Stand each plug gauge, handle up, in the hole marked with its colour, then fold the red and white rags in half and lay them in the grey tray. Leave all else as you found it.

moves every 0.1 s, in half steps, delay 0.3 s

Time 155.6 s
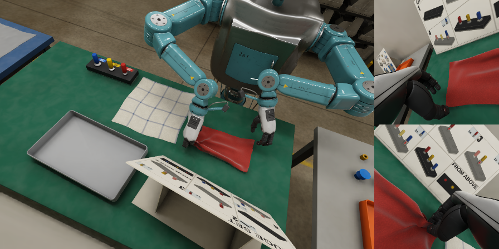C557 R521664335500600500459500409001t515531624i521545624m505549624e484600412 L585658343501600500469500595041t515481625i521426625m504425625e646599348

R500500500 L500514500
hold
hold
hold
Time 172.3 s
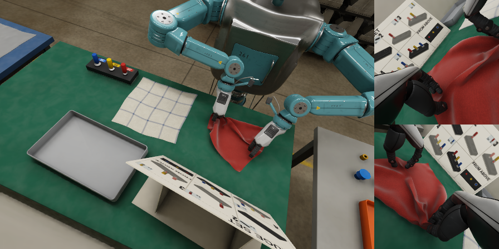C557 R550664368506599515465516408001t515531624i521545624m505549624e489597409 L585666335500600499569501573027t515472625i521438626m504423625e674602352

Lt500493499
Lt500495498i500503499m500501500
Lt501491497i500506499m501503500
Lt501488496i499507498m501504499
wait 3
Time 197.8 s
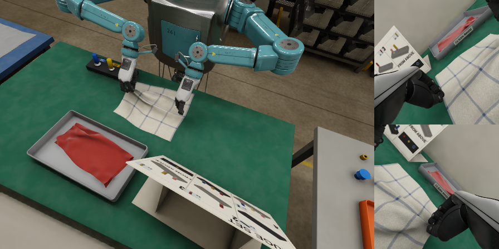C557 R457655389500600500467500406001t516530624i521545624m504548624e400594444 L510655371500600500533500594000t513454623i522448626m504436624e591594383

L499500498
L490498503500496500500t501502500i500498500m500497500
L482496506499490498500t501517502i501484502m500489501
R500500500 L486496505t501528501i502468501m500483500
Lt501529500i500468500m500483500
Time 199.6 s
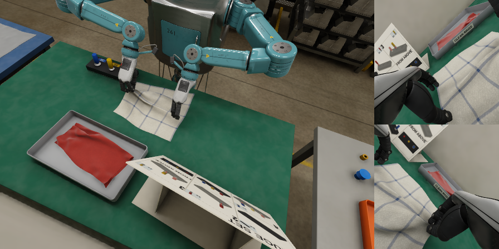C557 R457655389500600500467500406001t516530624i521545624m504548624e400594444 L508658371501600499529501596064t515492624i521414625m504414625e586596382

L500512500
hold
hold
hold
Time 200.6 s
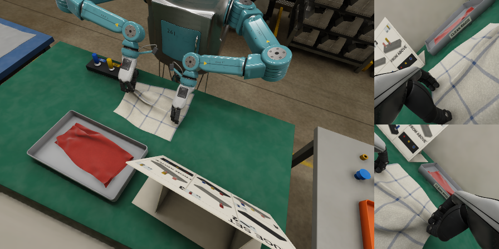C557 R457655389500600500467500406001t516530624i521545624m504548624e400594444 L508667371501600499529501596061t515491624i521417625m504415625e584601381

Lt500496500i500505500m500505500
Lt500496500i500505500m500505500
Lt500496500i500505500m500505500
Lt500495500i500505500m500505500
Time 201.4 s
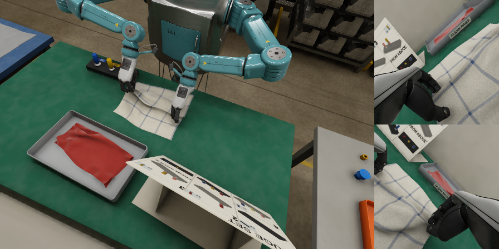C557 R457655389500600500467500406001t516530624i521545624m504548624e400594444 L507667371501600499529501596044t515484625i521429625m504422626e584601381

Lt500495500i500505500m500506500
Lt500494500i500505500m500506499
Lt500494500i500505500m500501499
Lt500494499i500505500
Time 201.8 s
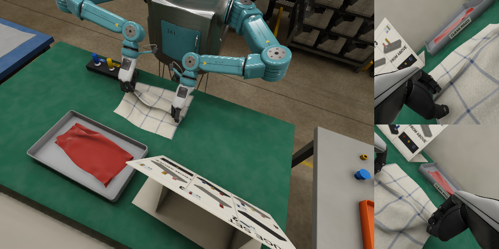C557 R457655389500600500467500406001t516530624i521545624m504548624e400594444 L507666371501600498529501596034t515479625i521436625m504425626e584601381

Lt500493500i500505500
Li500507499
Lt500494500i500507499
Lt500493499i500502499
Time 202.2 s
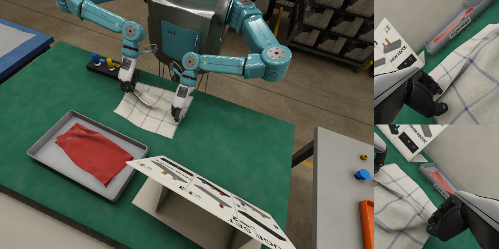C557 R457655389500600500467500406001t516530624i521545624m504548624e400594444 L507666371501600499529501596025t515474625i521440626m504427625e584601381

Lt500492499
Lt501495499i500503499m500501500
Lt501491498i499506499m500502500
Lt501488496i499509497m500503499
Lt501487496i499509497m500503499
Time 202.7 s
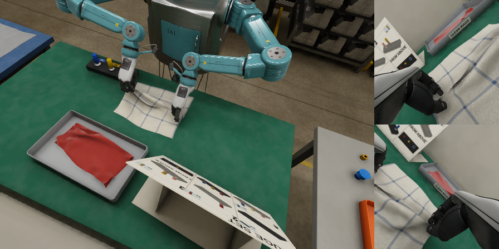C557 R457655389500600500467500406001t516530624i521545624m504548624e400594444 L507666372501600499529501596020t514470625i521444625m504427625e584600381

hold
hold
hold
Lm500501500
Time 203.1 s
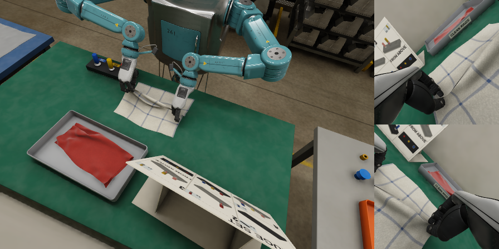C557 R457655389500600500467500406001t516530624i521545624m504548624e400594444 L507667371501600499529501596010t515464623i521448625m504430624e584601381

L501498502
L501488502
L500474500
L500460500
L500454500
L499458498
L499468498
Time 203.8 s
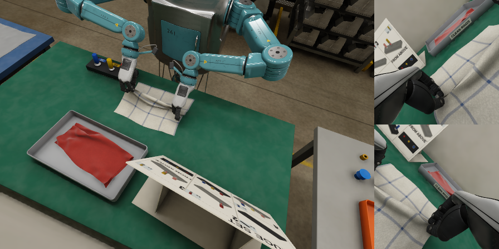C557 R457655389500600500467500406001t516530624i521545624m504548624e400594444 L507664371501600499529501596008t515462623i521448625m504431624e585599381

L500482500
hold
hold
hold
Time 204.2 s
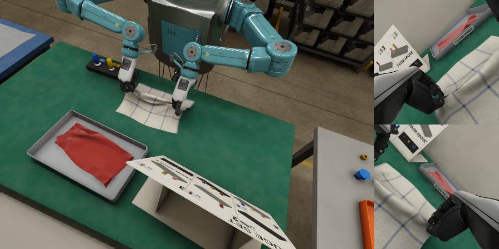C557 R457655389500600500467500406001t516530624i521545624m504548624e400594444 L507656371501600499529501596007t515462623i521448625m504431624e586595382

hold
R499476498500498500500 L500474500e504480502
R498448497 L500446500e503464505
R498418497500498500500 L500418500e506452508
R495402493499498498500 L499402498498498501500e503448510
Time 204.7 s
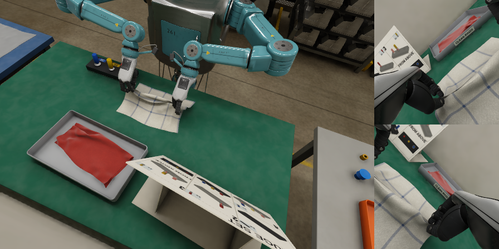C557 R457654389500600500467500406001t516530624i521545624m504548624e400594444 L507655371501600499529500596007t515462623i521448625m504431624e586595382

R489396481496498501500 L492394486496500501500
R482400471494500502500 L483398473496502501500
R474408457492502503500 L472408454494504502500
R469416446491502504500 L467418440491504504500
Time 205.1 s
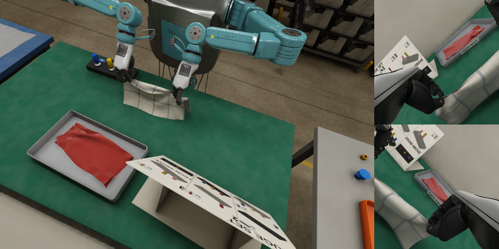C557 R456636388500600499469499405001t516530624i521545624m504548624e399586446 L507636371500600498528502596007t515462623i521448625m504431624e587586383

R464422440489504505500e511468502 L464424432489506505500e476470505
R464428440488504504500e513470501 L461430432487506507500
R468442449488504504500 L469442443489506505500
R476460463 L477460457492504503500
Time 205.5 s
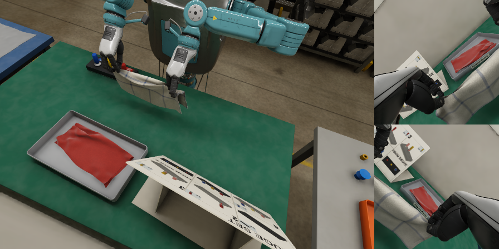C557 R450617378497600493468493406001t516530624i521545624m504548624e400578448 L501617360498600493531507595007t515462623i521448625m504431624e584578384

R489480481494502502500 L488480477494502502500
R495492493497500502500
hold
R500500500500500500500
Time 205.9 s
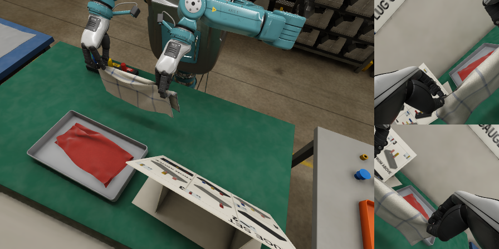C557 R444606368495599487466486407001t516530624i521545624m504548624e402574448 L495606349495599487534514593007t515462623i521448625m504431624e579574385

hold
hold
L500500500
hold
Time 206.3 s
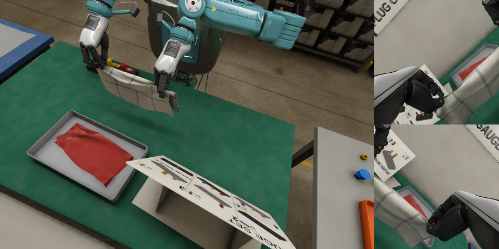C557 R444606368495599486466485407001t516530624i521545624m504548624e402574448 L495606349495599486534515593007t515462623i521448625m504431624e579573385

B506500497
B518499489
B531497481
B535497478
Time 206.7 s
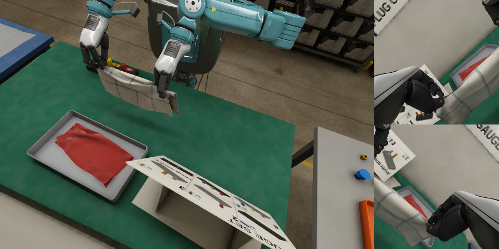C557 R444606368495599486466485407001t516530624i521545624m504548624e402574448 L495606349495599486534515593007t515462623i521448625m504431624e579574385

B529498482
B515499491
hold
hold
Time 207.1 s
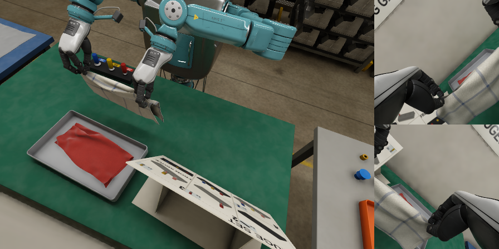C557 R433606361494599487461485409001t516530624i521545624m504548624e395574443 L483606339494599486539515591007t515462623i521448625m504431624e568574372

hold
hold
hold
hold
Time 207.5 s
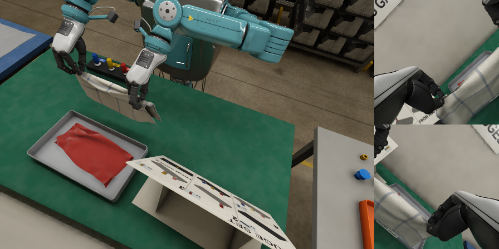C557 R429606359494599486460485410001t516530624i521545624m504548624e393574442 L479606337494599486540515590007t515462623i521448625m504431624e565573368

hold
hold
hold
hold
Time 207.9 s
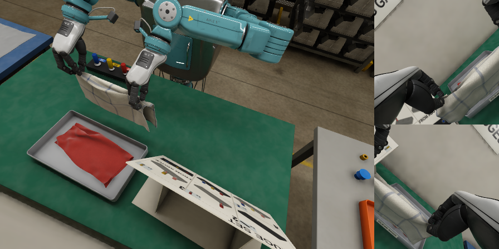C557 R429606359494599486460485410001t516530624i521545624m504548624e393574442 L479606337494599486540515590007t515462623i521448625m504431624e565574368

hold
hold
hold
hold
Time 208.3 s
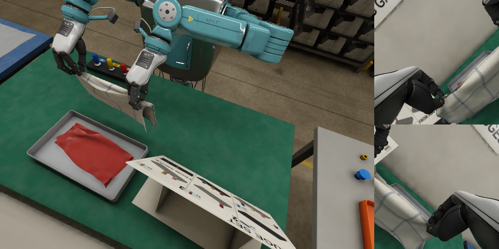C557 R429606359494599487460485410001t516530624i521545624m504548624e393574442 L479606337494599486540515590007t515462623i521448625m504431624e565574368

hold
hold
hold
hold
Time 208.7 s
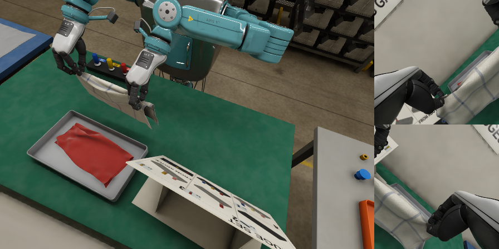C557 R429606359494599487460485410001t516530624i521545624m504548624e393574442 L479606337494599486540515590007t515462623i521448625m504431624e565574368

hold
hold
hold
hold
